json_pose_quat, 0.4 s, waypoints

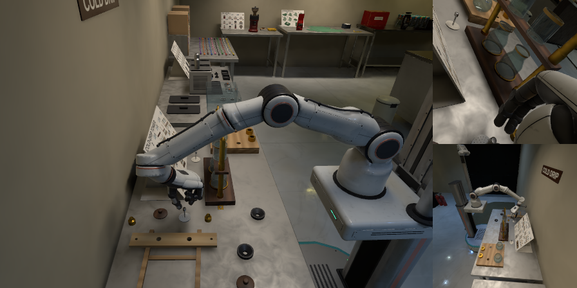R 675 -82 88, 0 0 -100, -77 -64 0, 26, tips 21 43 176, 34 90 178, 9 90 178, -14 57 93, -30 56 84. Base. Camera 618 702 840, -7 -85 -53, -100 6 3
{"arm": {"position": [0.675, -0.082, 0.088], "rotation": [0.000, 0.906, -0.423, 0.001], "gripper": 0.026, "thumb": [0.021, 0.043, 0.176], "index": [0.034, 0.090, 0.178], "middle": [0.009, 0.090, 0.178], "ring": [-0.014, 0.057, 0.093], "little": [-0.030, 0.056, 0.084]}, "base": [0.000, 0.000, 0.000]}

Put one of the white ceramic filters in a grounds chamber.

{"arm": {"position": [0.675, -0.082, 0.059], "gripper": 0.025, "middle": [0.009, 0.090, 0.177], "little": [-0.029, 0.056, 0.084]}}
